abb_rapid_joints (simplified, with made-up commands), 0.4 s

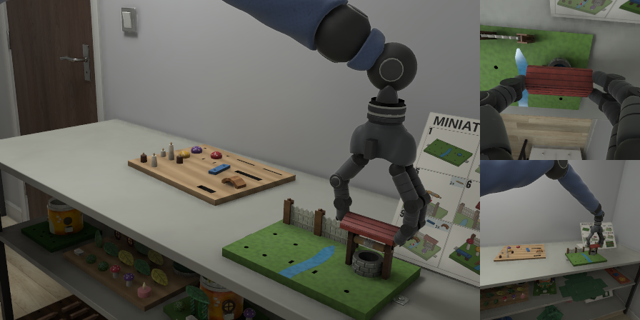R joints -21 117 -68 55 2 60 -155, 241 -1219 115, -1 1 -100, -24 -97 0, 94, tips 0 -60 177, 15 57 178, -15 57 178. Torso joints 609. Base. Camera -589 -1388 475, 85 44 -30, 47 -88 2
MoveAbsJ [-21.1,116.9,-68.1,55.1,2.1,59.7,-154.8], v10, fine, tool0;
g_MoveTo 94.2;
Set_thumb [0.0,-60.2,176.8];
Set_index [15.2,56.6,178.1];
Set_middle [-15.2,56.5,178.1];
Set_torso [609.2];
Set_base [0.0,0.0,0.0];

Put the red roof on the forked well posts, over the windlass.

MoveAbsJ [-21.0,116.8,-68.1,55.2,1.9,59.7,-154.5], v10, fine, tool0;
g_MoveTo 98.2;
Set_thumb [0.0,-63.1,176.8];
Set_index [15.2,59.5,178.1];
Set_middle [-15.2,59.3,178.1];
